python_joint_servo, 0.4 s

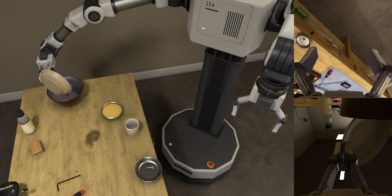R joints 83 50 37 91 -90 -129, 630 -607 129, 77 63 -7, -63 78 4, 2. L joints 149 0 95 0 -54 0, 564 246 318, 0 0 -100, 0 100 0, 96. Torso joints 777. Camera 1070 217 850, -58 -37 -73, -53 85 -1
right.servo_j([1.456, 0.874, 0.644, 1.595, -1.573, -2.249])
right.gripper.move(0.002)
left.servo_j([2.606, 0.003, 1.663, -0.003, -0.941, 0.000])
left.gripper.move(0.096)
torso.move(0.777)

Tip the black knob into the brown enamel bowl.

right.servo_j([1.443, 0.873, 0.619, 1.599, -1.579, -2.229])
right.gripper.move(0.000)
